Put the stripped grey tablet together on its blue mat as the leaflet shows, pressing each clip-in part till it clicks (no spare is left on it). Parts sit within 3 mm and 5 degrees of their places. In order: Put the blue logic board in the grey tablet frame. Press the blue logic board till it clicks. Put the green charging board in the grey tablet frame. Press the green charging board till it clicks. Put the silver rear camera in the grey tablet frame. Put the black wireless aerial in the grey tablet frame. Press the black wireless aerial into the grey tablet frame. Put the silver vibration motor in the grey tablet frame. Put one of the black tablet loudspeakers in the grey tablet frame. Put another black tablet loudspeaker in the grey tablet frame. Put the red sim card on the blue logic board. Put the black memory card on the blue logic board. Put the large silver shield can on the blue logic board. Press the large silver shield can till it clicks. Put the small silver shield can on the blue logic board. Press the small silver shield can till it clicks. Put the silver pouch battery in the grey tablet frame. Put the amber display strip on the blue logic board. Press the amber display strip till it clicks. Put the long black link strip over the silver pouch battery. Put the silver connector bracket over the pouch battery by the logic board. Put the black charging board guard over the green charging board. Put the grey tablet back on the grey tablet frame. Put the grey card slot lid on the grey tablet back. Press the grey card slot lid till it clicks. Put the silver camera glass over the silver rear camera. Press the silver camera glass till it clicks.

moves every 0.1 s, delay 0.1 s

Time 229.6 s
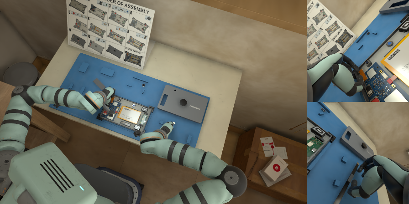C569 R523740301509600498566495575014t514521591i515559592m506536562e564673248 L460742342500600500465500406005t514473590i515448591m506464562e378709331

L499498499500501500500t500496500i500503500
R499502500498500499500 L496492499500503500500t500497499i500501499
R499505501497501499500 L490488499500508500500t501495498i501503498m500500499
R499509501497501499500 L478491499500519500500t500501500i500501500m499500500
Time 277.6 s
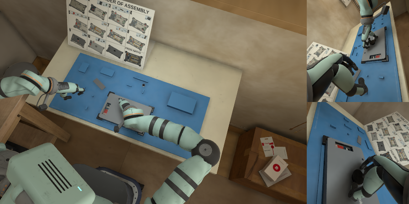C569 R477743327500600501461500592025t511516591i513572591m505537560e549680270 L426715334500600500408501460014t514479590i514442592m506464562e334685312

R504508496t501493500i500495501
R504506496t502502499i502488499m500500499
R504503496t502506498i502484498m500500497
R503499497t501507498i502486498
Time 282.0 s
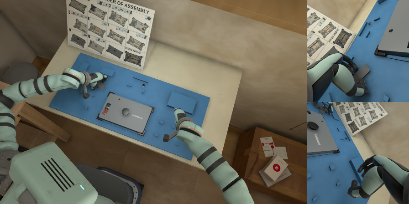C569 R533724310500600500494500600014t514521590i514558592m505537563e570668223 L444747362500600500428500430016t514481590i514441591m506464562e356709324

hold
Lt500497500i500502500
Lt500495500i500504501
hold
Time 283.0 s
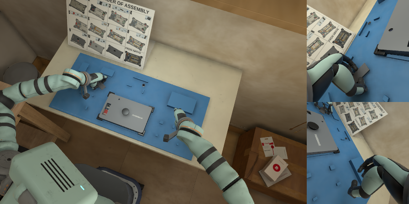C569 R533724310500600500494500600014t514521590i514558592m505537563e570668223 L444747363500600500428500430010t514477590i515444590m506464560e356709324

L499497499t500496499m500500497
L499494499
L500491499t500497499i500503499m500500497
L500490499
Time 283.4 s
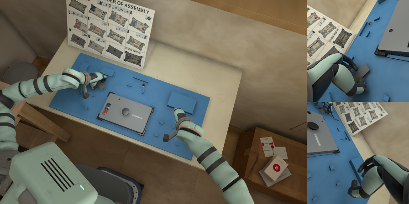C569 R533724310500600500494500600014t514521590i514558592m505537563e570668223 L444746363500600500428500430010t514477590i515445591m506464557e356708325

hold
L499497498
hold
hold
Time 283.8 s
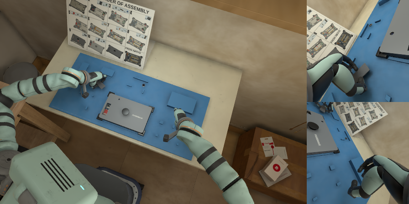C569 R533724310500600500494500600014t514521590i514558592m505537563e570668223 L444744362500600500428500431010t514477590i514444591m506464555e356707325

L500491499500501500500
L500485499500503500500
L500489498500507500500
L500495496500511500500
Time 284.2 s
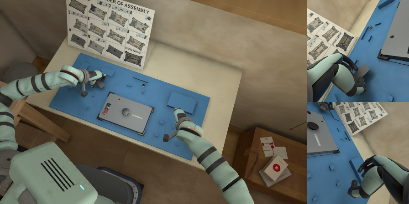C569 R533724310500600500494500600014t514521590i514558592m505537563e570668223 L444740362500600500424500435010t514477590i514444591m506464555e356705325

L501498496500512500500
L501498496500513500500
L501498495500513500500
L500499495500513500500
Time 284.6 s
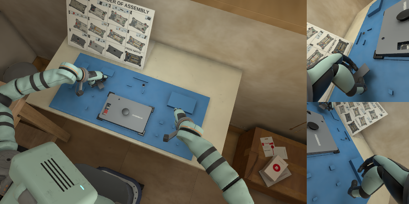C569 R533724310500600500494500600014t514521590i514558592m505537563e570668223 L445740361500600500414500449010t514477590i514444591m506464555e356705325

L501499495499513500500
L501498495499513500500
L501498496500513500500
L501499495500513500500
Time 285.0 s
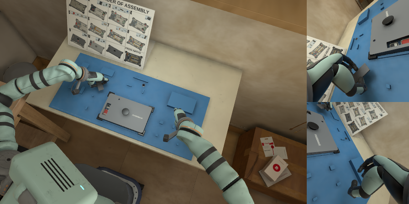C569 R533724310500600500494500600014t514521590i514558592m505537563e570668223 L445740359500600500405500469010t514477590i514444591m506464555e356706325

L501499495500513500500
L501498496500513500500
L501498496500513500500
L500498495500512499500
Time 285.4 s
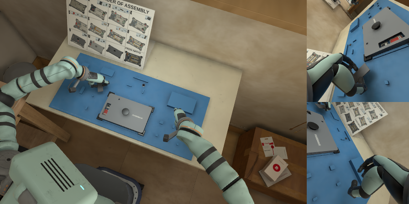C569 R533724310500600500494500600014t514521590i514558592m505537563e570668223 L446740357499600500401499486010t514477590i514444591m506464555e357707326

L500498495500512500500
L501499495500513500500
L501499495500513500500
L501499496500513500500
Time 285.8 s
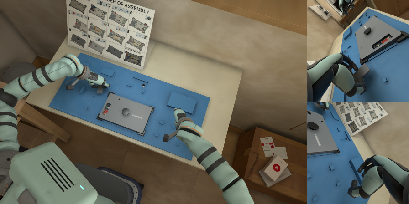C569 R533724310500600500494500600014t514521590i514558592m505537563e570668223 L446740355500600500400500508010t514477590i514444591m506464555e360708326

L501499495500513500500
L501499495500513500500
L501498493500513500500
L502498489500512500500
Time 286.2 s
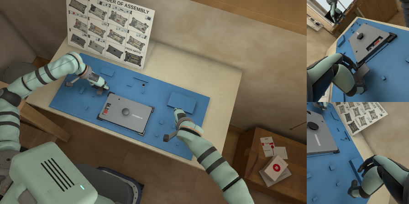C569 R533724310500600500494500600014t514521590i514558592m505537563e570668223 L447740353500600500404500528010t514477590i514444591m506464555e363708327

L508498474500509500500
L514499458500505500500
L515499453e502508499
Re499497502 L514498457
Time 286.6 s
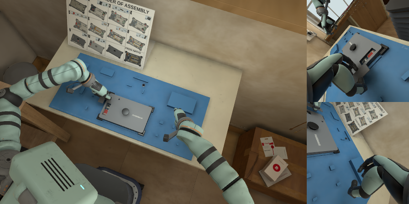C569 R533724310500600500494500600014t514521590i514558592m505537563e570668223 L451740341500600501407499537010t514477590i514444591m506464555e363709327

L509501470499500500500
L505505483
L502504492
L500500497
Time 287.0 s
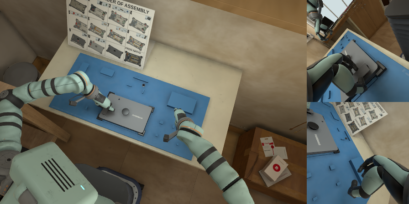C569 R533724310500600500494500600014t514521590i514558592m505537563e569667223 L455742329499600500407499537010t514477590i514444591m506464555e364712327

hold
hold
L499500499
L498502498500499500500
hold
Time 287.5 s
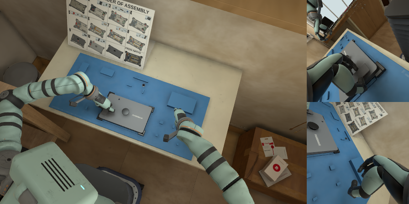C569 R533724310500600500494500600014t514521590i514558592m505537563e569667223 L455742329500600500407500536010t514477590i514444591m506464555e364713327

Lt500499500
Li500501500
Lt500501500i500499500
Lt500501500
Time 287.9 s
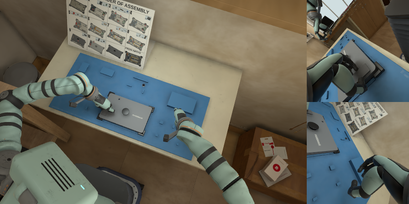C569 R533724310500600500494500600014t514521590i514558592m505537563e569667223 L455743329500600500407500536011t514477591i514444591m506464555e364713327

Lt500502500i500498500
hold
hold
L500495499t500501500m500500502
L500492499i500499500m500500505
